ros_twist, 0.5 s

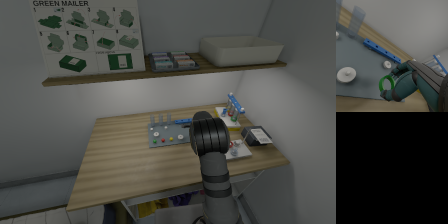R 563 -82 77, 0 0 -100, 91 -41 0, 37, tips 13 14 104, 18 63 105, 3 63 105. Base. Camera 25 150 710, 76 -8 -64, -10 -99 0

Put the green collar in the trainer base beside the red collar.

twist: {linear: {x: -0.070, y: -0.215, z: 0.018}, angular: {x: 0.00, y: -0.01, z: -0.08}}
gripper: {position: 0.022}
thumb: {thumb_x: 0.000, thumb_y: 0.000, thumb_z: 0.000}
index: {index_x: 0.000, index_y: 0.000, index_z: 0.000}
middle: {middle_x: 0.000, middle_y: 0.000, middle_z: 0.000}
cmd_vel: {linear: {x: 0.000, y: 0.000}, angular: {z: 0.000}}
